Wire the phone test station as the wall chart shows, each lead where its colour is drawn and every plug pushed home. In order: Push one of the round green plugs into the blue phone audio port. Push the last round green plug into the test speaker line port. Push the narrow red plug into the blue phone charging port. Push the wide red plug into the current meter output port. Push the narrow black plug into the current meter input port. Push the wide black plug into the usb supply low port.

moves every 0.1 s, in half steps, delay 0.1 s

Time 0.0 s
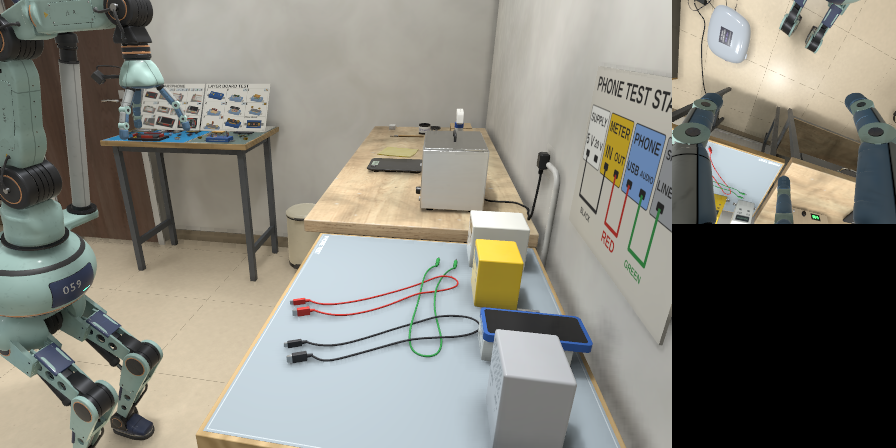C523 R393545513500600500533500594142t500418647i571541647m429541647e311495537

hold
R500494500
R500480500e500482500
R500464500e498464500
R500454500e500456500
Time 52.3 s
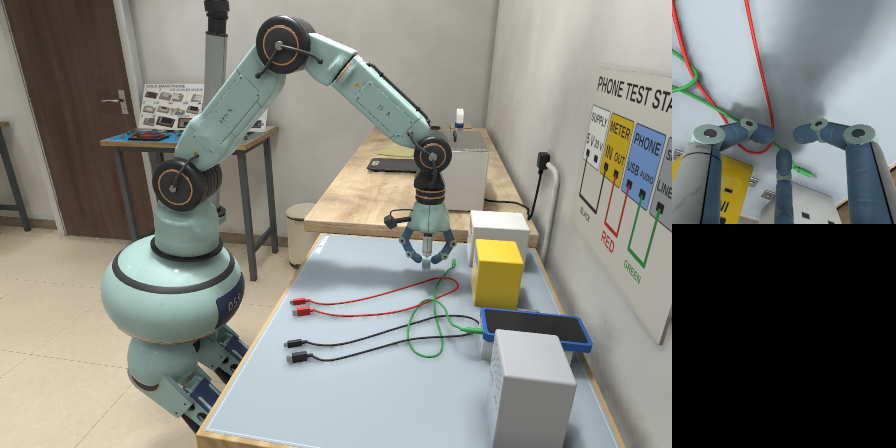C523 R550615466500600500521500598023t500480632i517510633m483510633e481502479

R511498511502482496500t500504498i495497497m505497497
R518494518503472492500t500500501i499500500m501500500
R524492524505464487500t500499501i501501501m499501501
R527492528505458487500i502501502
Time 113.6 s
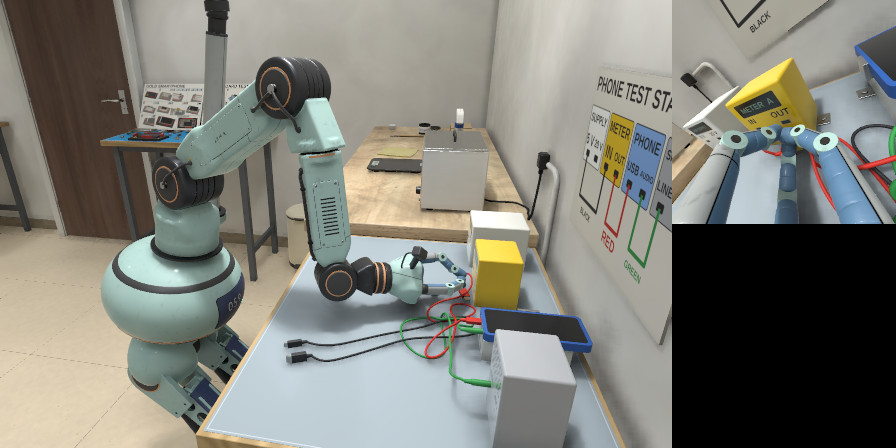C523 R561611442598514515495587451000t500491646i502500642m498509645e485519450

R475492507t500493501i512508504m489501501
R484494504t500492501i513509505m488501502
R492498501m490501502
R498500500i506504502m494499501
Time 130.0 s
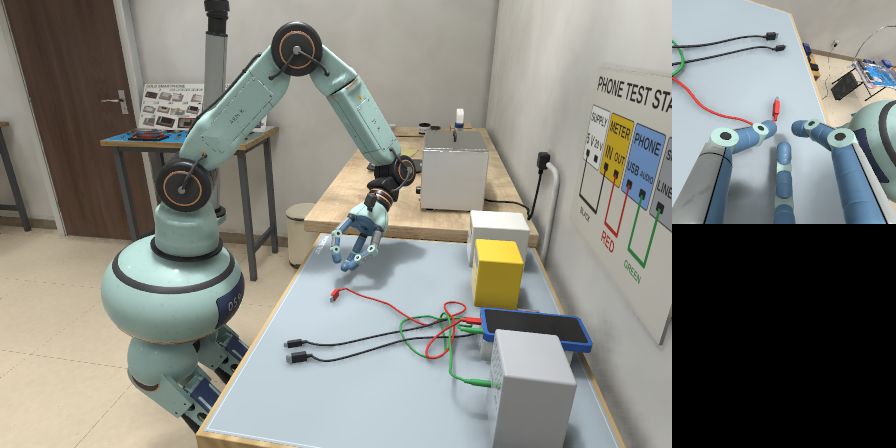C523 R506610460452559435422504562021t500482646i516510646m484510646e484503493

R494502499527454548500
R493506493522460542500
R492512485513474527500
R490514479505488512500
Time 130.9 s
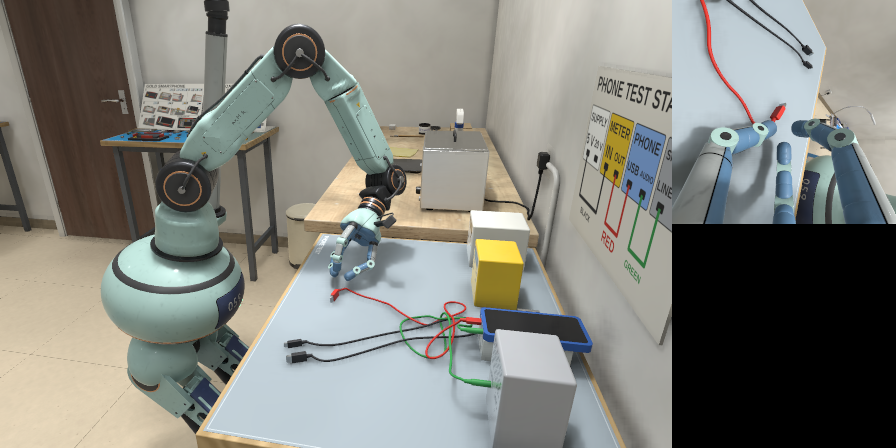C523 R503612457456556430412458523021t500482646i516510646m484510646e485505494

R494502482500502500500
R489504465500504500500
R486506459500506500500
R484510463500506500500
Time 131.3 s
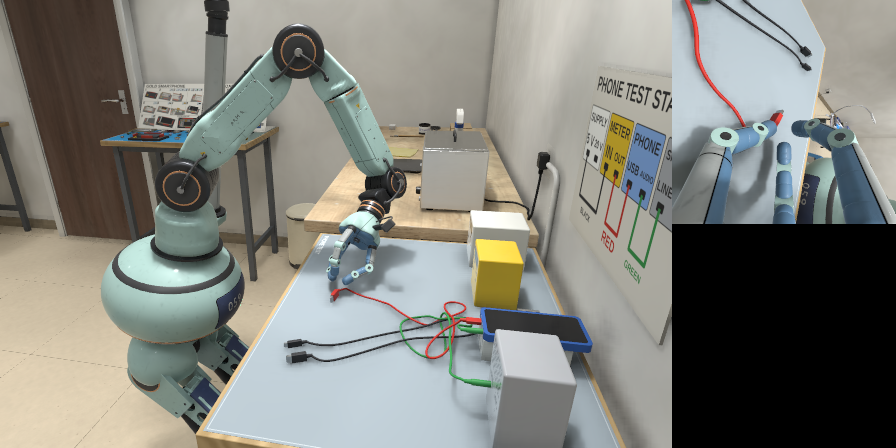C523 R502613452454556431412458524021t500482646i516510646m484510646e485504492

R490518477
R497524490
R500522498
R500514500
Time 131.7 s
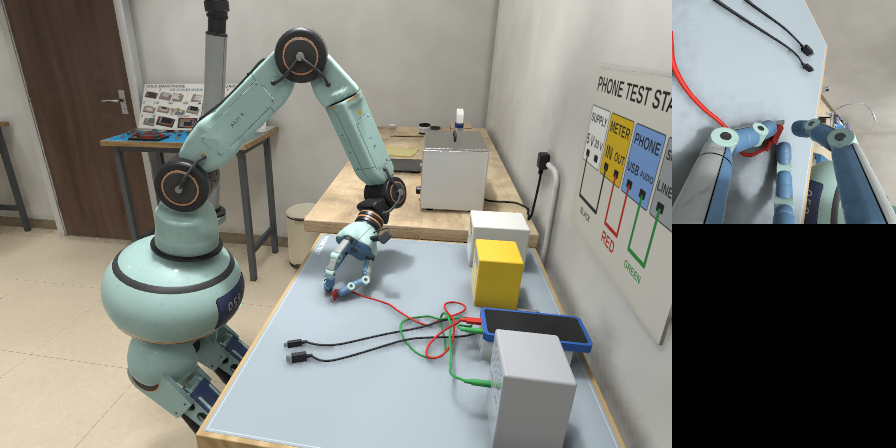C523 R500617448453555432413458526021t500482646i516510646m484510646e487506489

R500506500
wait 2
R500502502t500504500i497498500m503498500
R500502502502500500500
R500502502t500504500i496498500m503498500
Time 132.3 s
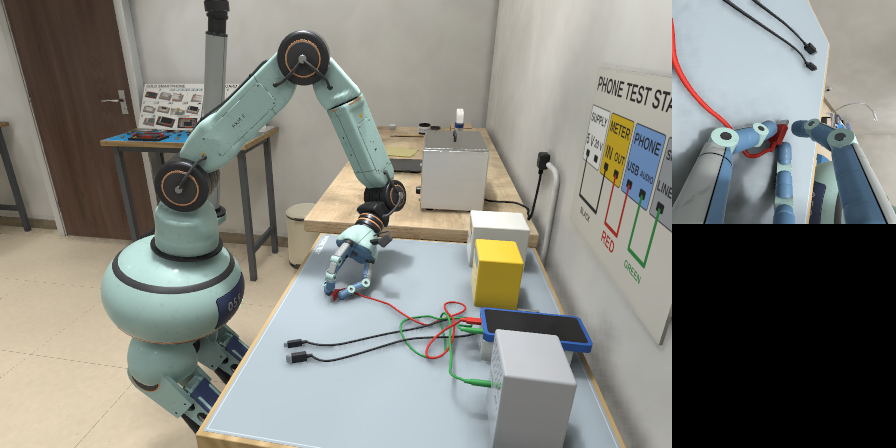C523 R500618448453556432413458526020t500483646i515509646m484510646e488508489

R498502502t500504500i496497500m503498500
Rt500504500m503498500
R500502500t500502500i496497500m503498500
Rt500499500i496498500m499500500
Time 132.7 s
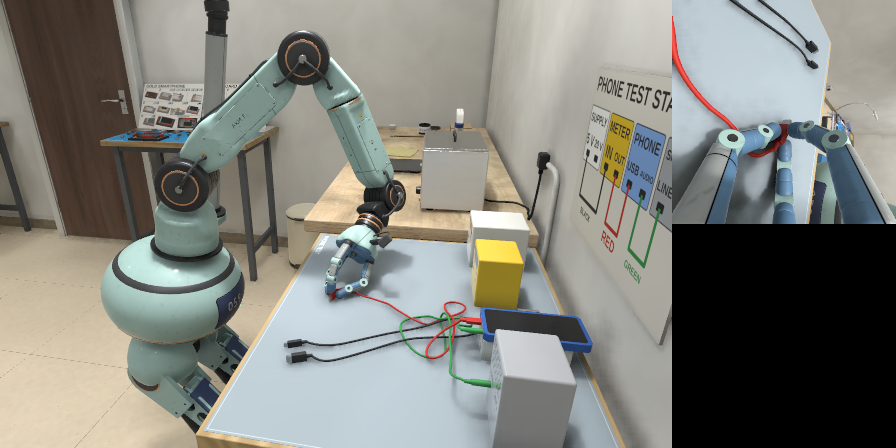C523 R500619448453556432413458526010t500488647i511506646m488507646e488508489

R500502500i498499500
Rt500504499i496498498m504497498
Rt500505498i495497496m506495497
R500498500
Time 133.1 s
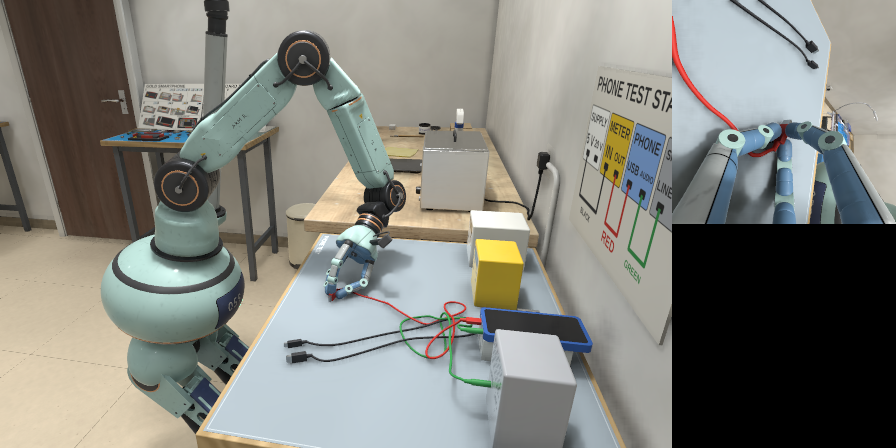C523 R500619448453556432413458526009t500488646i509505647m488508646e488508489

R500492500m504496498
R500484500i497499498m503497498
R500478500t500503499i499500501m503497499
R500474500i500500501
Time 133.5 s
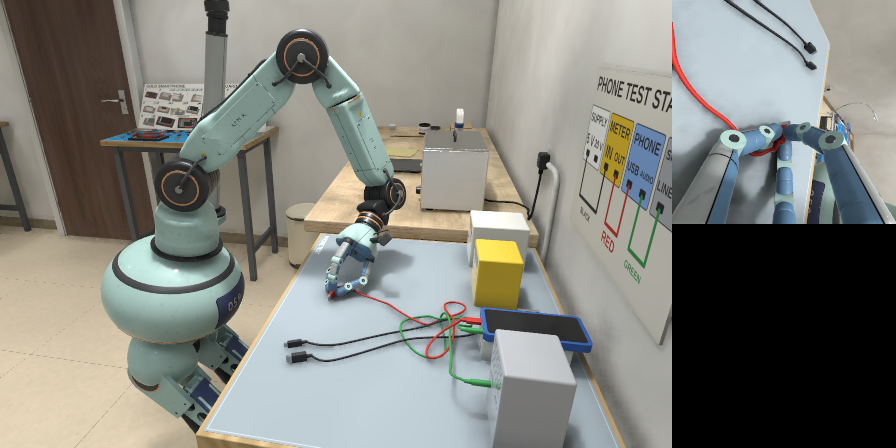C523 R500617448453556432413458526006t500489646i507504645m489507646e487507489

R500474500
R500480500
R500486498
hold
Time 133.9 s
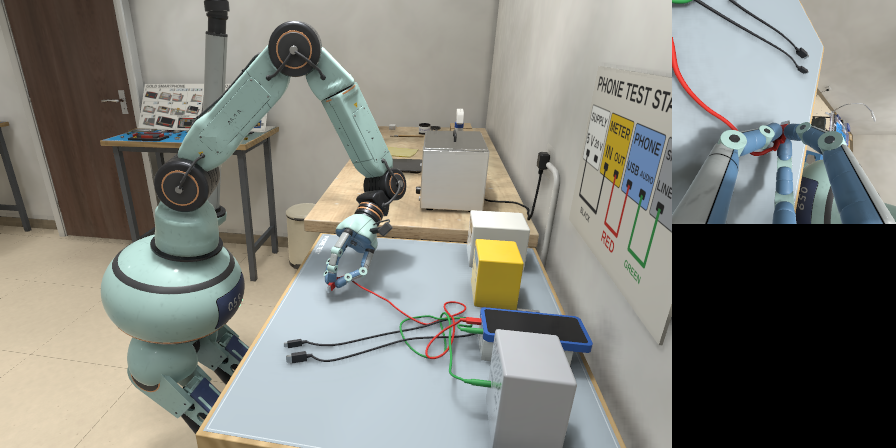C523 R500612448453556432413458526006t500489647i508504646m489507647e484503489

R500498500
hold
Rt500504498m502496498
Rt500505498i498499499m504495497
R502500502500504500500t500508495i494496496m508493494
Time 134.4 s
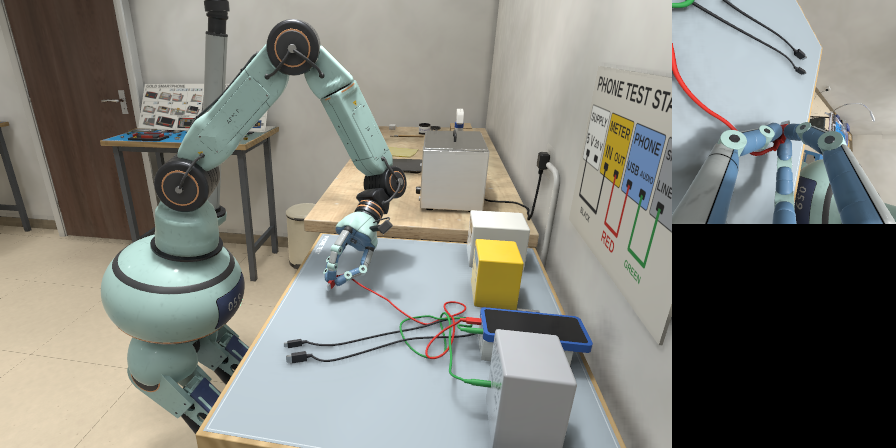C523 R500611448453556432413458526006t500489647i508504646m489507647e483503489

R502500504500512500500t500510495i492495495m510492494
R505498506500524500500i493496496
R507498505500536500500m509492494
R509498507500548500500i494496497
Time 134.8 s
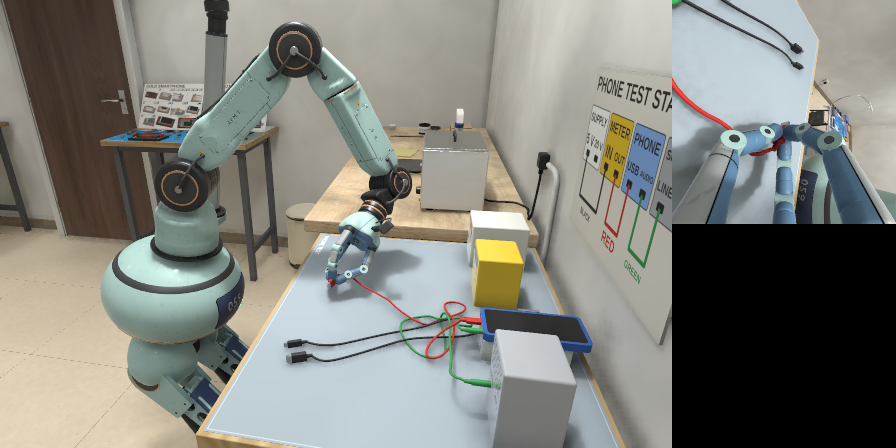C523 R500611449447556437416458534004t500489646i506503645m490506646e485504488

R511496507500558500500
R511496505500564500500i494496496m510491493
R511496505500564500500t499511494i492495495m511490492
R511496505500564500500t499512493i491494494m513489491
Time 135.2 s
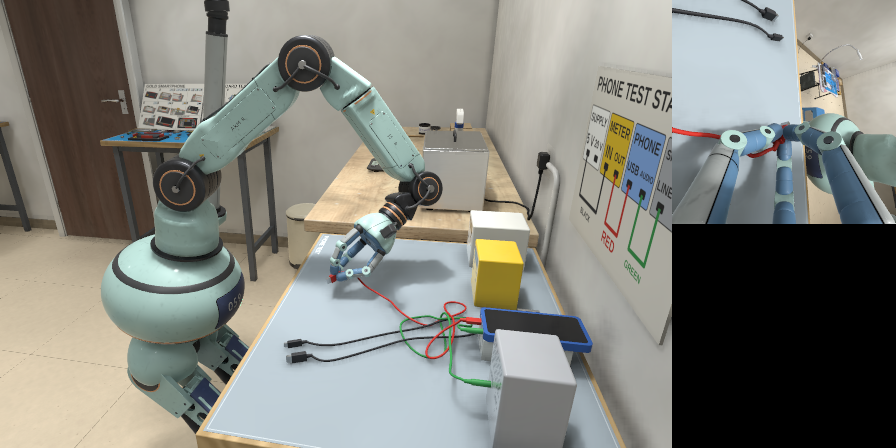C523 R502610451426556464437459566004t500489646i506503645m490506646e490511481

R509496505502566502500t499511494i493495495m511490493
R508496503502566502500t499512493i491495494m512489491
R509494505500566500500t499513493i491494494m513489491
R509494507500566500500t499513493
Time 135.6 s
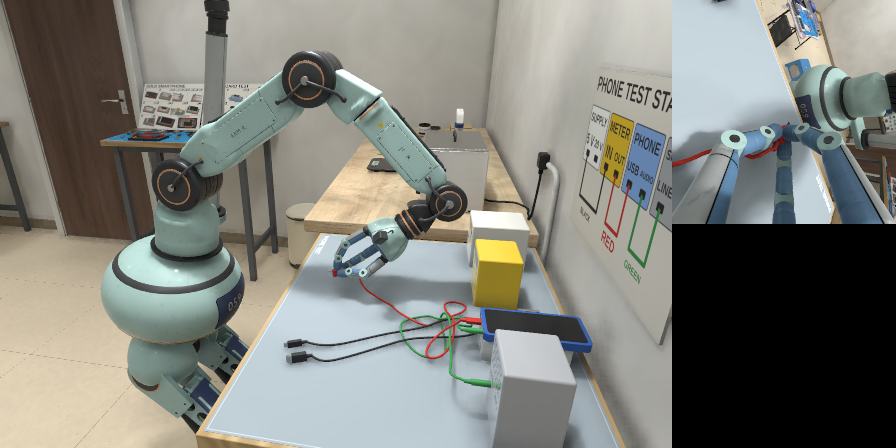C523 R504609454417556503475458587003t500490646i506503645m490506646e493517471

R511494507500564500500t499513493m513488491
R511494509500564500500t499513493
R511492509500566502500
R511492507497566506500
